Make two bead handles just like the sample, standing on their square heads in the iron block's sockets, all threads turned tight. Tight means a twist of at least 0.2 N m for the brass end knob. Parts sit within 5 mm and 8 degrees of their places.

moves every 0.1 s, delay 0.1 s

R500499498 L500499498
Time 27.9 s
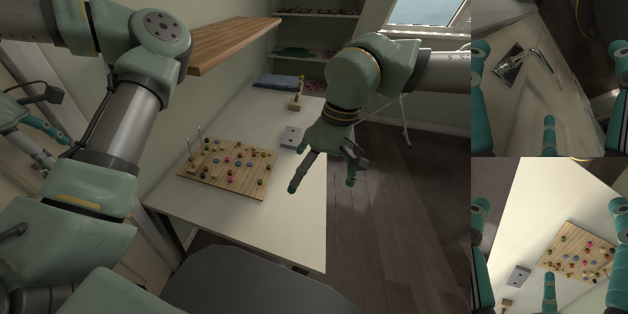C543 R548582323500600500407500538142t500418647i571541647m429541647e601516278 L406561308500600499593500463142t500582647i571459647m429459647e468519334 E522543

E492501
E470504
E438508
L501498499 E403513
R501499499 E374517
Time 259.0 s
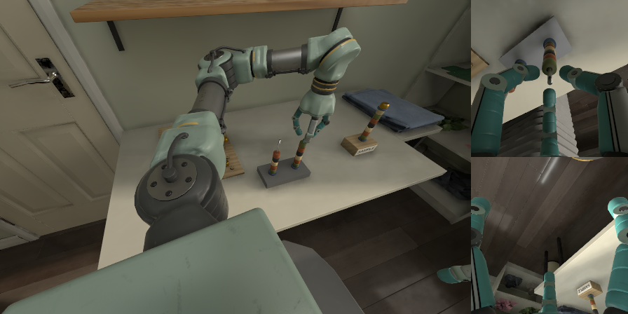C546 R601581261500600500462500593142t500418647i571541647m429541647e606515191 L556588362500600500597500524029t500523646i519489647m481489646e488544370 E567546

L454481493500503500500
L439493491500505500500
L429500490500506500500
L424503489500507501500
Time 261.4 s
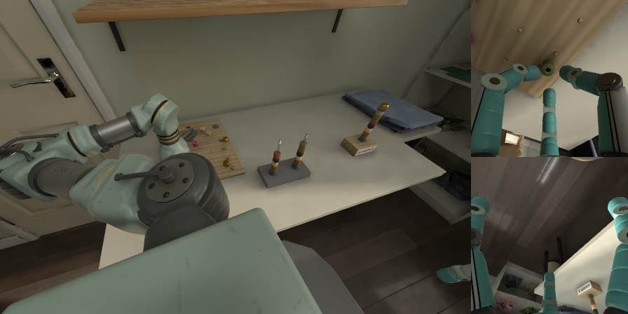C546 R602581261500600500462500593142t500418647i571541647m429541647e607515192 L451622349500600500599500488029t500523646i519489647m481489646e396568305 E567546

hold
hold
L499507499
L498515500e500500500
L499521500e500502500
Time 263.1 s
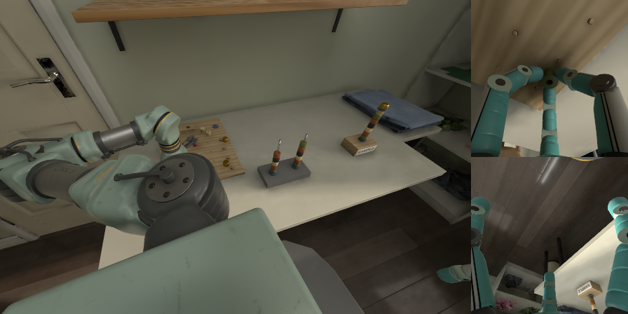C546 R602581261500600500462500593142t500418647i571541647m429541647e607515192 L451630349500600500599500488019t500518646i515492647m485491647e396569304 E567546

L500497499t500491496
L500489499m510506495e499489503
L502479499e499478507
L508467502500499500500t500493497i491506495m508504496
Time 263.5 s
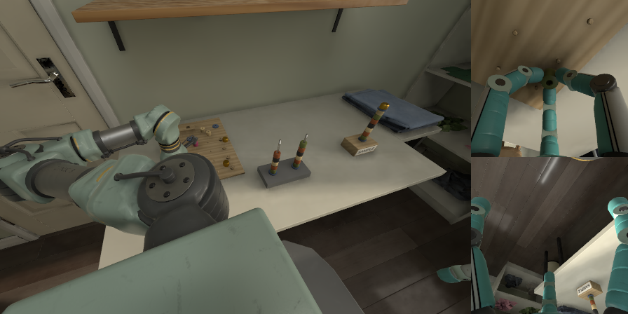C546 R602581261500600500462500593142t500418647i571541647m429541647e607515191 L451628349500600500599500488017t500517646i514491646m486492646e396566305 E567546

L517459506500498500500
L533456511500496500500
L548456515500495500500e524487560
L560458515500493500500e533492571
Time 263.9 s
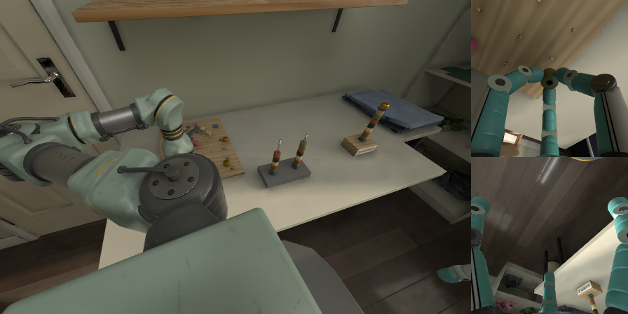C546 R602581261500600500462500593142t500418647i571541647m429541647e607515192 L456617351500600500600500491018t500517646i515492646m486491646e397560310 E567546

L566460513500493500500e544494577
L569460508500492500500e550493576
L570460503500492500500t500492497i489507495m509506496e557491574
L570459498500492500500m509506495e562490570
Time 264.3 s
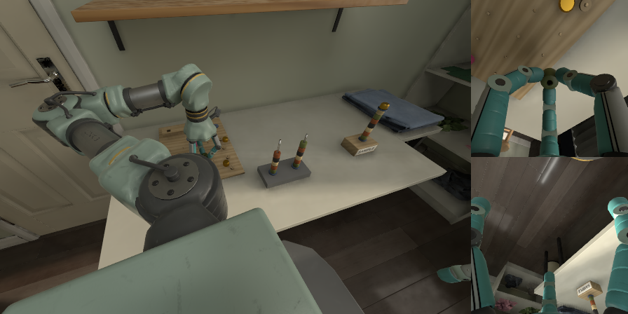C546 R602581261500600500462500593142t500418647i571541647m429541647e607515191 L476606355500600500600500498018t500517646i515492646m486491646e408558332 E567546

L570459494500492500500i489507494e567490566
L569459492500492500500t500491496m510505495e574490561
L569458492500491499500
L569458495500492499500
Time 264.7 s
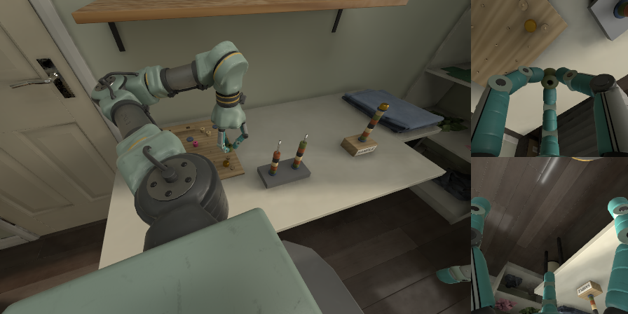C546 R602582261500600500462500593142t500418647i571541647m429541647e607515191 L497594354499600500600501507017t500517646i514492646m485492646e427555352 E567546

L569459498500492499500
L571465501500493500500
L571472502500493500500
L563481502
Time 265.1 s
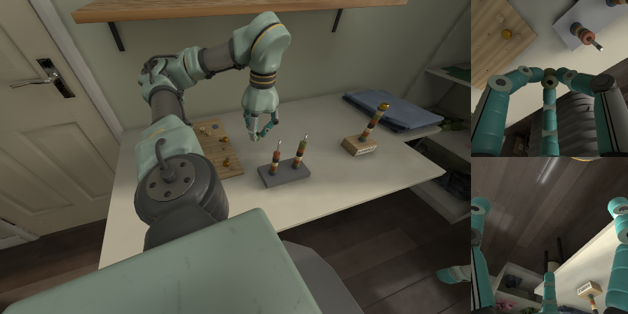C546 R602581261500600500462500593142t500418647i571541647m429541647e607515191 L518583354500600500599500515017t500517646i514492646m486492646e451550365 E567546

L550487501500496500500i489508494m510506495
L532492500t500490496
Lm511506494
Lt500490495i488508493
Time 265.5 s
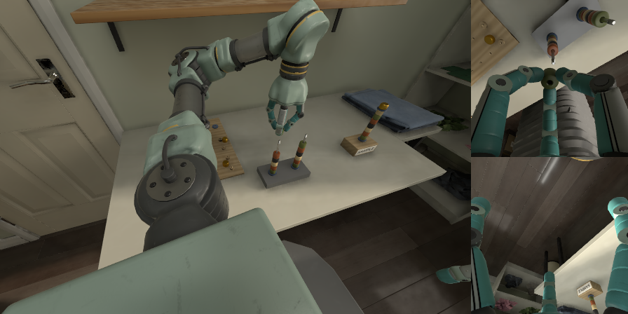C546 R601582261499600500462500593142t500418647i571541647m429541647e606515191 L533579355499600500598501519017t500517646i514492646m485492646e469547370 E567546

hold
Li487508493
Lt500490495
L499500499
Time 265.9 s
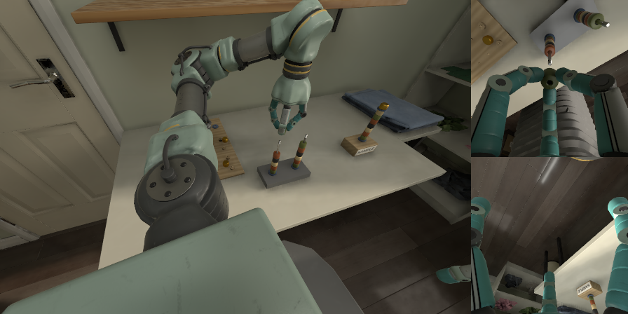C546 R601581261500600500462500593142t500418647i571541647m429541647e607515191 L534579355500600500598500519017t500517646i514492646m486492646e471547370 E567546

L499506499
L499514498
L499518498
L499519498
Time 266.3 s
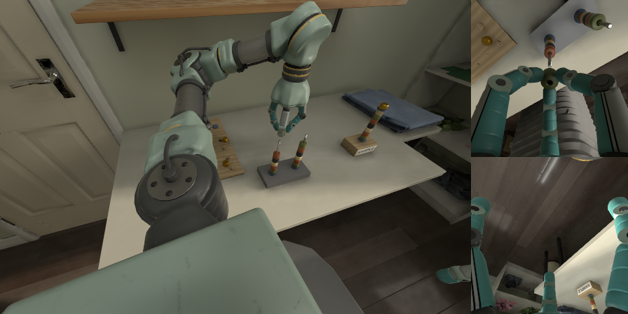C546 R601581261500600500462500593142t500418647i571541647m429541647e607515191 L534581355500600500598500519017t500517646i514492646m486492646e471548370 E567546

L499517498
L499514498
L499509498
hold
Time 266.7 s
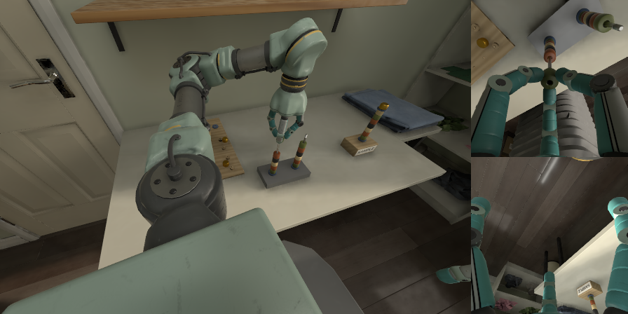C546 R601581261500600500462500593142t500418647i571541647m429541647e607515191 L534587355500600500598501519017t500517646i514492646m486492646e469550370 E567546

hold
hold
hold
L499511499
L499523499
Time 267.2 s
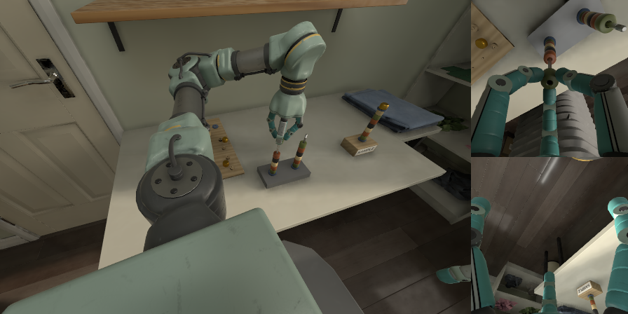C546 R601581261500600500462500593142t500418647i571541647m429541647e607515191 L534588355500600500598500519017t500517646i514492646m486492646e469550370 E567546

L499532499
L499533498t500492497i491507495m509505496
L500524498t500497499i497502499m503502499
Lt500501500i501500500m499500500
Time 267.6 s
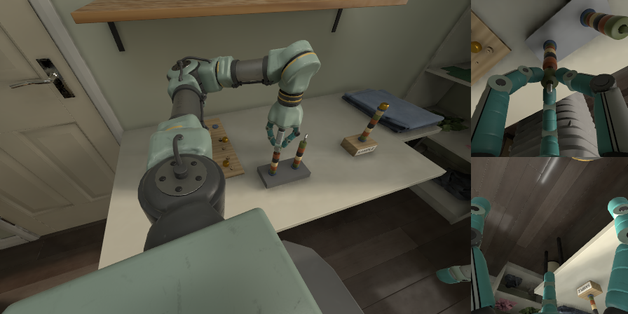C546 R601581261500600500462500593142t500418647i571541647m429541647e607515191 L534597355499600500598501519017t500517646i515492646m486492646e467552370 E567546

Lt500502500i502499500m498499500
Lt500503500i502498500m497498500
Lt500503500i502498500
Li502498500
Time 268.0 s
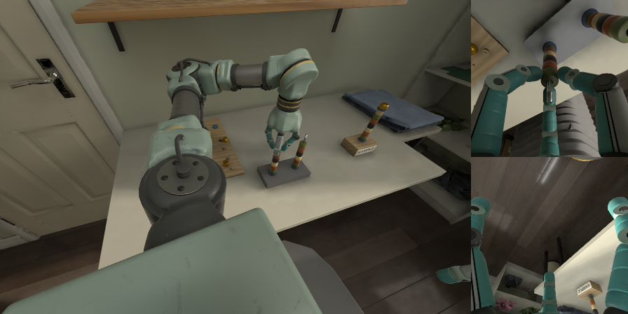C546 R601581261500600500462500593142t500418647i571541647m429541647e607515191 L534600355500600500598500519023t500520646i517490647m483490646e466553370 E567546

Li502499500m499499500
L499497499t500501500m499499500
L499487499m499499500
L499475499i501500500
L499459500m499500500
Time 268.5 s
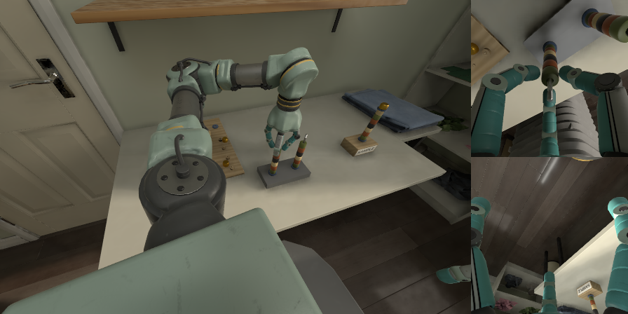C546 R601581261500600500462500593142t500418647i571541647m429541647e607515191 L534598355500600500598500519028t500522646i519489647m481489646e466553370 E567546

L497450501
L491454506500499500500
L483466513500498500500
L471484525500494500500
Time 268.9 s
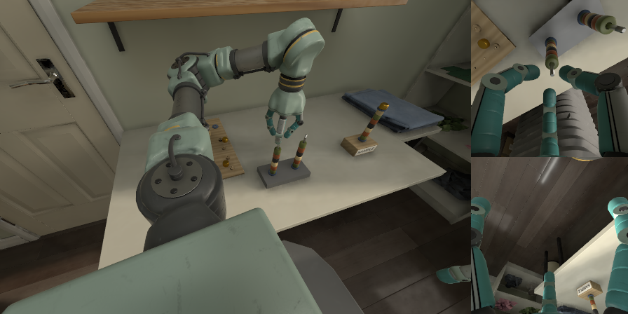C546 R601581261500600500462500593142t500418647i571541647m429541647e606515191 L533585356500600500598500520029t500522647i520489647m481489646e468550370 E567546

L460499535500490500500
L453515540500487500500
L452528542501485500500
L453537541501483500500e450510483
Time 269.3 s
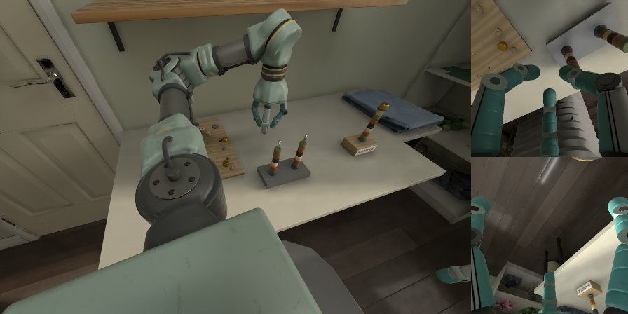C546 R601581261500600500462500593142t500418647i571541647m429541647e607515191 L522585366500600499596500529029t500522647i520489647m480489646e457550368 E567546

L455542540501482500500e455510482
Re500503502 L454541541500482500500e460510482
L452537542500482500500e463507482
L449532544500482500500e469505483
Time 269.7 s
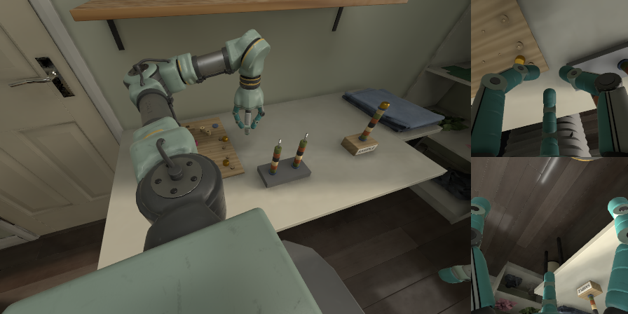C546 R602580261500600500462500593142t500418647i571541647m429541647e606514191 L508597379500600500589500546029t500522647i520489647m480489646e443552362 E567546

Re501502502 L448529545501481500500e473505484
L447527546501481500500e479506486
L447526546501482500500
L447526547501483500500
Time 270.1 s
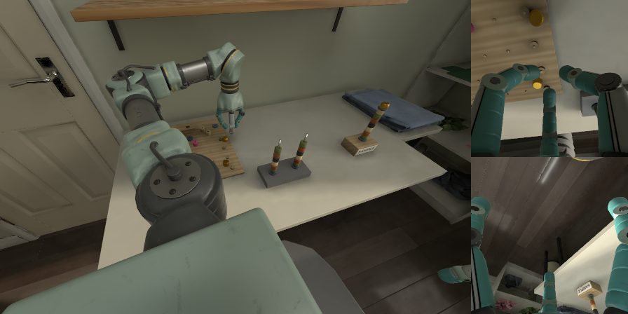C546 R602581261500600500462500593142t500418647i571541647m429541647e607515191 L491608395500600499577500564029t500522647i520489647m480489646e432554356 E567546

L447527547501483500500
L448527546501484500500
L450526544501486500500e504506503
L458524536501490500500
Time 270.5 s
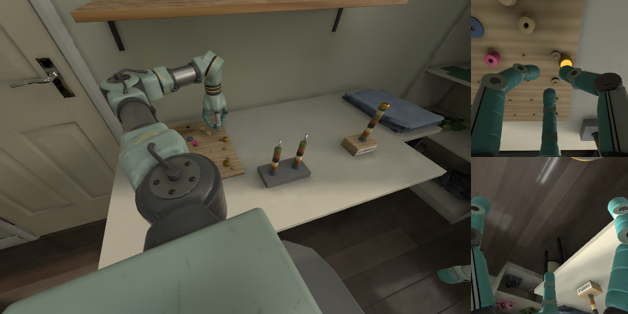C546 R602581261500600500462500593142t500418647i571541647m429541647e607515191 L475616409500600499565500576029t500522647i520489647m480489646e431555355 E567546

L468521527
L481514516
hold
hold
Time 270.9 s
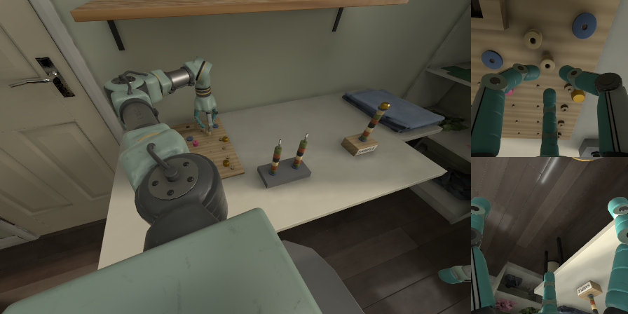C546 R602581261500600500462500593142t500418647i571541647m429541647e607515191 L468622416500600500561500579029t500522647i520489647m480489646e432556355 E567546

hold
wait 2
L499507498
L498515498
L498521498
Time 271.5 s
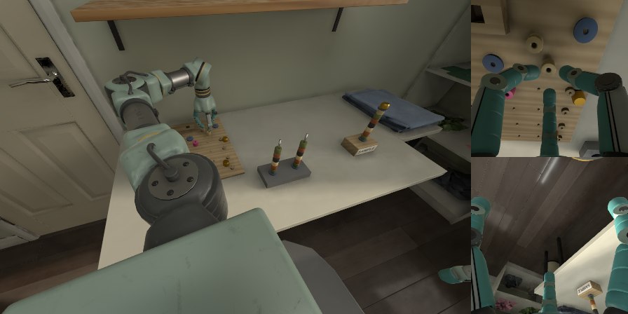C546 R602581261500600500462500593142t500418647i571541647m429541647e607515191 L467622416500600500561500579029t500522647i520489647m480489646e432556355 E567546

L499521499
L500515499
hold
hold
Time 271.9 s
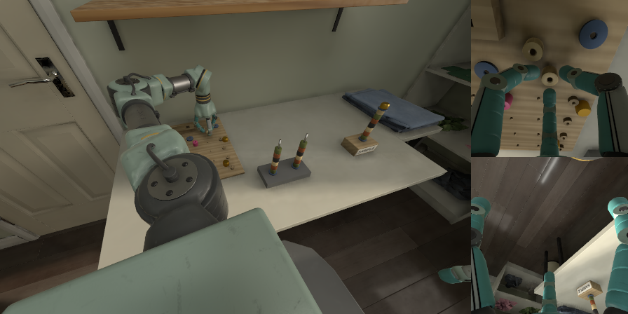C546 R602581261500600500462500593142t500418647i571541647m429541647e607515191 L467629416500600500561500579029t500522647i520489647m480489646e432557356 E567546

Lt500496500i496502500m503502500
Lt500495500i495503500m504502500
Lt500495500i495503499
Lt500495500i495503499m504502500
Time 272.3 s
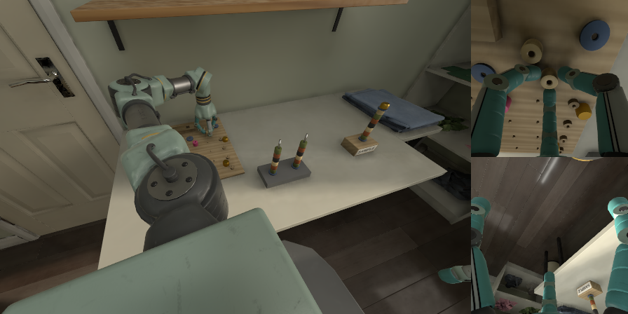C546 R602581261500600500462500593142t500418647i571541647m429541647e607515191 L467630416500600500561500579023t500519647i517490647m482490646e432558356 E567546

Lt500499500i499501500m501500500
Lt500496498i494503497m505503497
Lt500492496i488506494m510506494
Lt500489495i485508492m514508493
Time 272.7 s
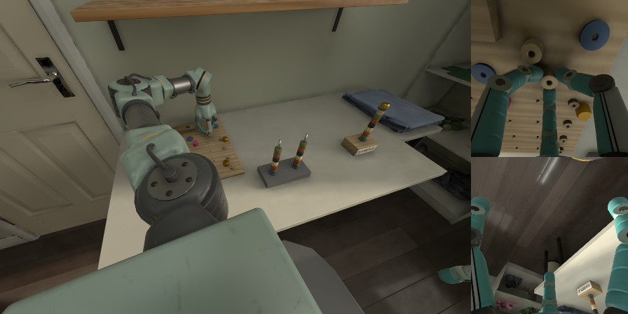C546 R602581261500600500462500593142t500418647i571541647m429541647e607515191 L467630416500600500561500579019t500517647i515491647m484491647e432558356 E567546

L499497499t500490495m513508493
L500489499i487507493
L501480498
L506469494e500497501
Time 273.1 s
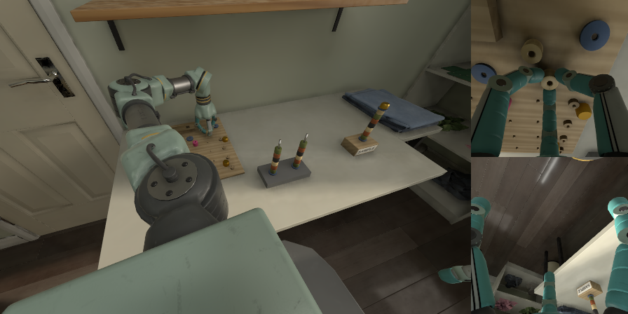C546 R602581261500600500462500593142t500418647i571541647m429541647e607515191 L467630416500600500561500579017t500516646i514492646m485491646e432557356 E567546

L514463489
L529463481
L543466473
L554470467500500501500
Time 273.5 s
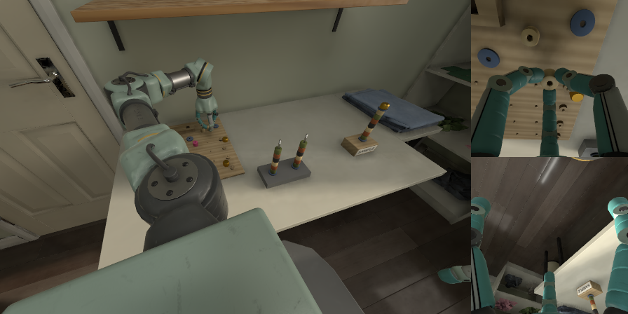C546 R602581261500600500462500593142t500418647i571541647m429541647e607515191 L471621414501600500561499579017t500516646i514492646m485491646e431556355 E567546

L559472463
L561473461
L562473460
L562473460
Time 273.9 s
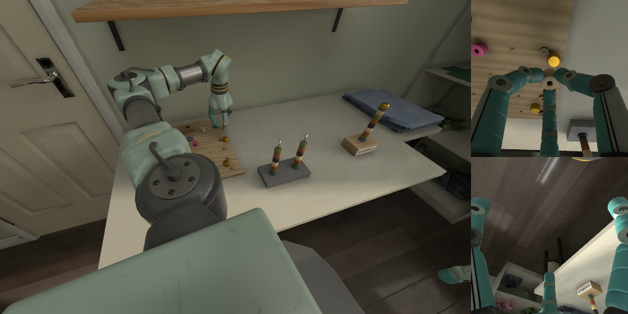C546 R602581261499600500462500593142t500418647i571541647m429541647e607515191 L490611403500600501561500579017t500516646i514492646m485491646e436554358 E567546

L562474460
L562474461
L562473461
L561469462
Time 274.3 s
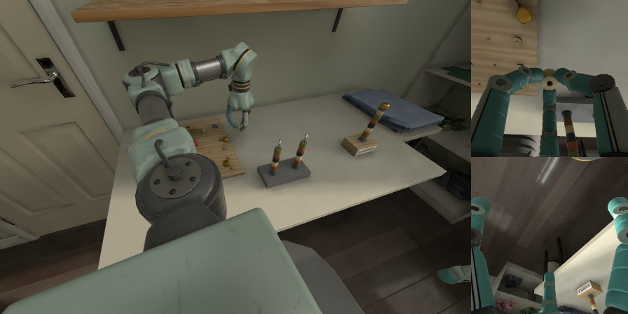C546 R602581261500600500462500593142t500418647i571541647m429541647e607515191 L509604391500600500561500579017t500516646i514492646m485491646e446553363 E567546

L559464463
L557459464e554488515
L555455464e556485513
L555455465e559481511
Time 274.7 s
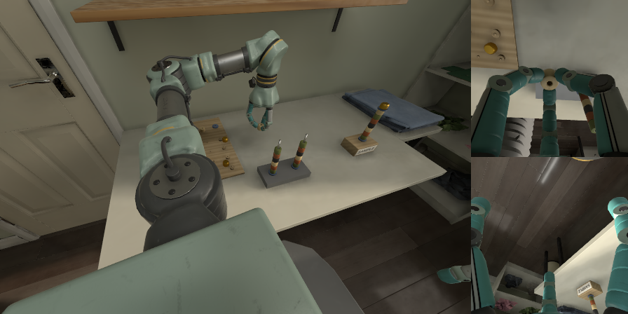C546 R602581261500600500462500593142t500418647i571541647m429541647e607515191 L524596382500600500561500579017t500516646i514492646m485491646e457551367 E567546

L556458464e561479508
L558466463
L558474463i488508493
L551482467
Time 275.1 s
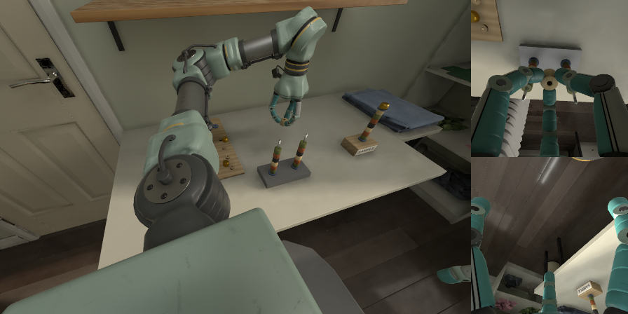C546 R601581261500600500462500593142t500418647i571541647m429541647e607515191 L541583372500600500561500579017t500516646i514492646m485491646e474545370 E567546

L540488474
L525493483
hold
L504497495
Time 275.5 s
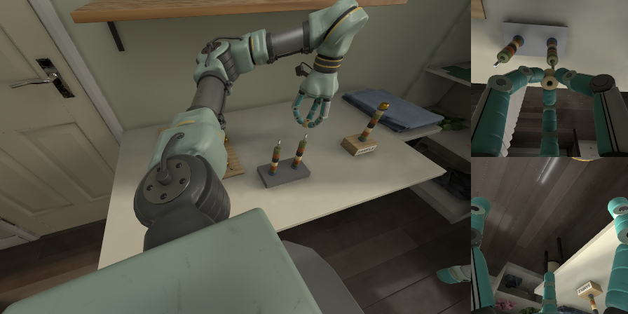C546 R601581261499600500462500593142t500418647i571541647m429541647e606515191 L555579364499600500561500579017t500516646i514492646m485491646e489542370 E567546

hold
hold
hold
L500506499
L500514499
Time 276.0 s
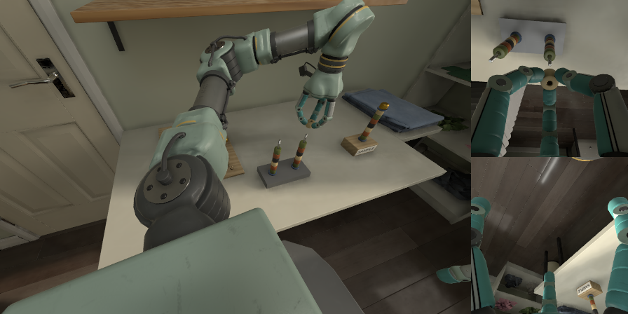C546 R601581261500600500462500593142t500418647i571541647m429541647e607515191 L556579363500600500561500579017t500516646i514492646m485491646e490542370 E567546

L499519499
L499520499
L499517499
L499514498
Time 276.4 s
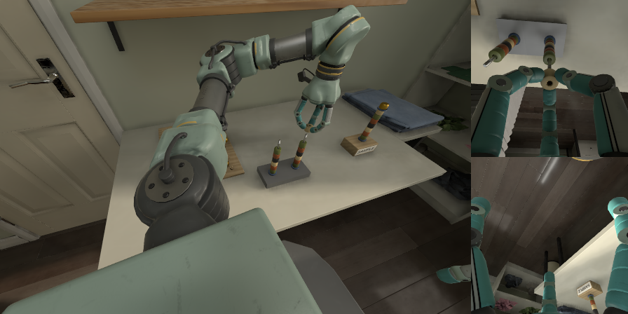C546 R601581261500600500462500593142t500418647i571541647m429541647e607515191 L556584363500600500561500579017t500516646i514492646m485491646e489545370 E567546

L499509498
hold
hold
hold
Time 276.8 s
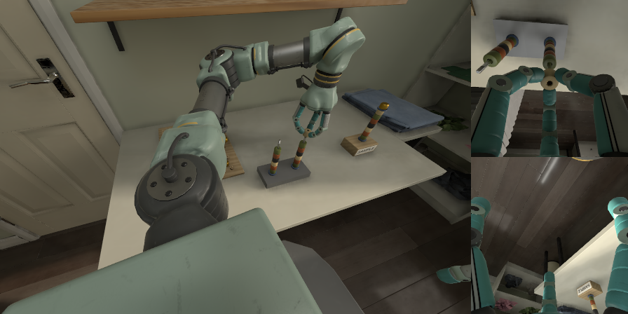C546 R601581261500600500462500593142t500418647i571541647m429541647e607515191 L556588362500600500561500579017t500516646i514492646m485491646e489546371 E567546

hold
L500506499
L500512499
L500517499m512508493
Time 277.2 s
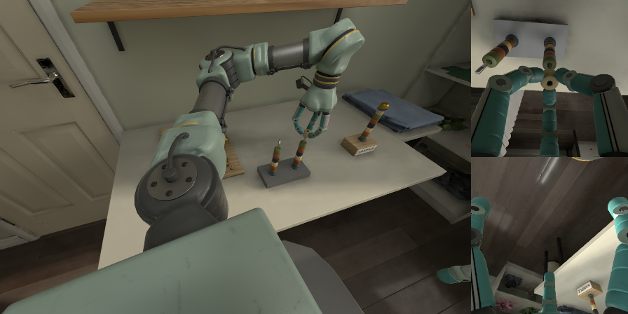C546 R601581261500600500462500593142t500418647i571541647m429541647e607515191 L557589363500600500561500579017t500516646i514492646m485491646e489547371 E567546

L499517499t500492496i491505495m509506495
L499513499t500497499i497502499m503502499
Lt500501500i501500500m499499500
Lt500502500i502499500m498499500
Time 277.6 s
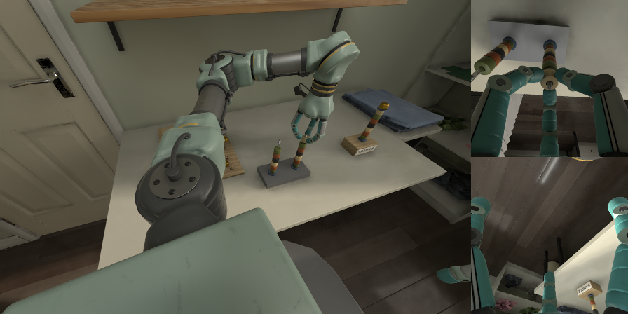C546 R601581261500600500462500593142t500418647i571541647m429541647e607515191 L556594363500600500561500579019t500517646i515492647m484491646e488549371 E567546

Lt500503500i503499500m497498500
Lt500503500i503498500
Lt500503500i503498500
hold
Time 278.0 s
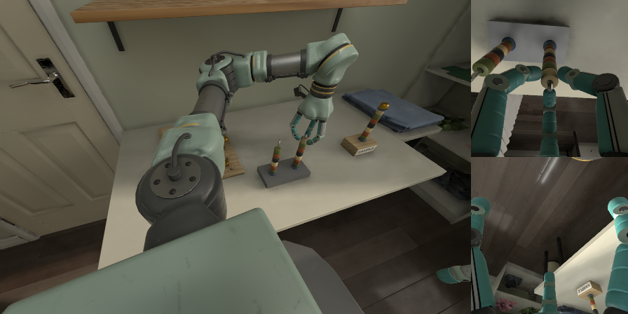C546 R601581261500600500462500593142t500418647i571541647m429541647e607515191 L556594363500600500561500579026t500521646i518490647m481489646e488549371 E567546

L500496499t500502500
L499486499i501499500
L499474499
L496465501
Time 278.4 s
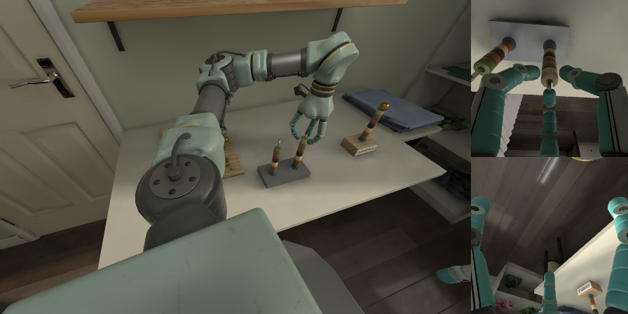C546 R601581261500600500462500593142t500418647i571541647m429541647e607515191 L556593363500600500561500579028t500523646i519489647m481489646e488549371 E567546

L490462504
L477472512500501500500
L464485520500503500500
L452502528500504500500
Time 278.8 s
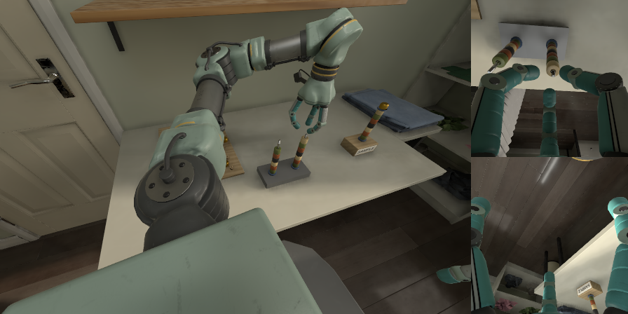C546 R601581261499600500462500593142t500418647i571541647m429541647e606515191 L551583366500600500562500579029t500523646i520489647m481489646e484544371 E567546

L444515533500506500500
L441526535500506500500
L441534535500507500500
L442537534500507500500
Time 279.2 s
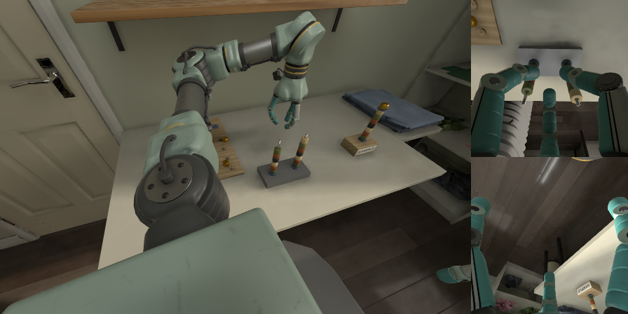C546 R601581261500600500462500593142t500418647i571541647m429541647e607515191 L535589376500600500567500575029t500523646i520489647m481489646e467548370 E567546

L441537534501508500500
L440532536501508500500
L437527537501508500500
L436523538500508500500
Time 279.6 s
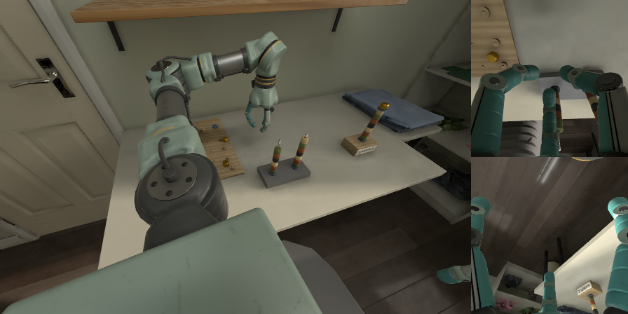C546 R601581261500600500462500593142t500418647i571541647m429541647e607515191 L520599386500600500572500570029t500523646i520489647m481489646e455552367 E567546

L435521538500508500500
L435521538500508500500e466505484
Re500502502 L435520538501507500500e471506485
L435520539501507500500e475505486
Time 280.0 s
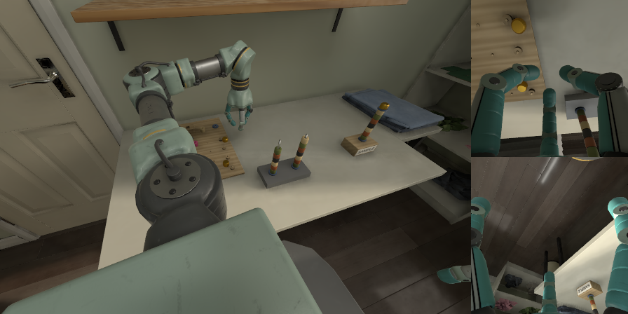C546 R602581261500600500462500593142t500418647i571541647m429541647e607515191 L501606397500600499577500563029t500523646i520489647m481489646e442553361 E567546

L435520539501507500500e481504489
L435521539501507500500e485503491
L435521538501507501500e491504494
L435521538501506500500
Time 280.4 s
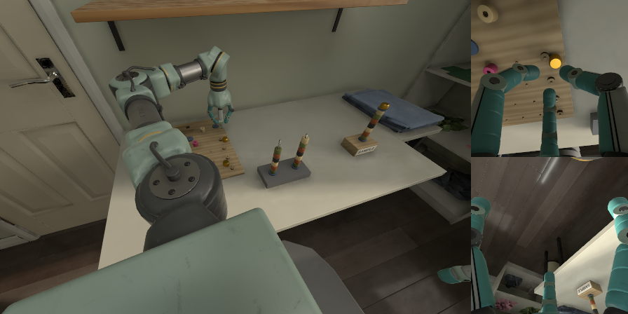C546 R602581261500600500462500593142t500418647i571541647m429541647e607515191 L479614411500600499582500557029t500523646i520489647m481489646e434555357 E567546

L438521537501506500500
L448520531
L460518523
L476512513501501501500
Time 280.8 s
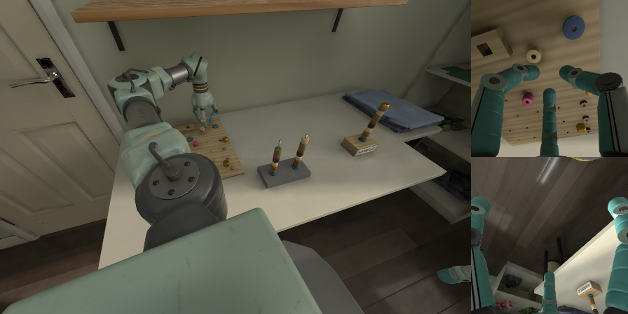C546 R602581261500600500462500593142t500418647i571541647m429541647e607516191 L464620421501600499585500553029t500523646i520489647m481489646e434555357 E567546

L487506506
hold
hold
hold
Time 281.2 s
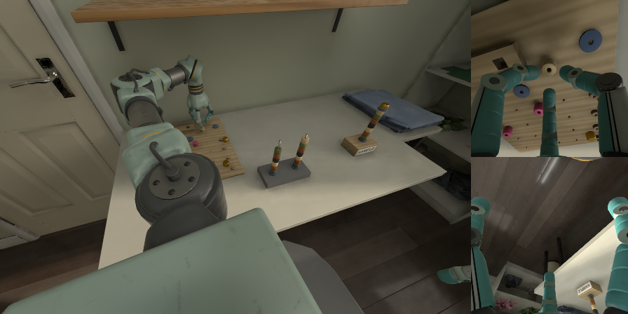C546 R602581261500600500462500593142t500418647i571541647m429541647e607516191 L459622423500600500585500552029t500523646i520489647m481489646e435556357 E567546

hold
L500507499
L500515498
L500521498
L500521499
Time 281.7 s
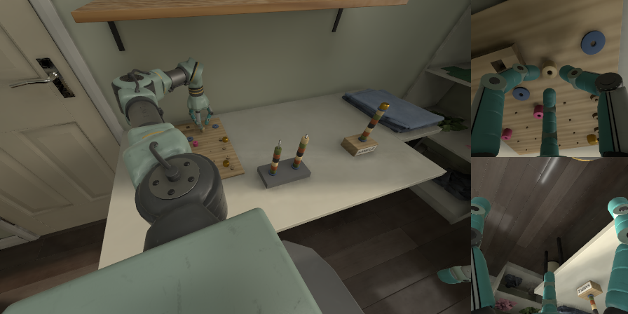C546 R602581261500600500462500593142t500418647i571541647m429541647e607516191 L459625423500600500585500552029t500523646i520489647m481489646e435556357 E567546

L499515499
hold
hold
Lt500496500i496502500m503502500
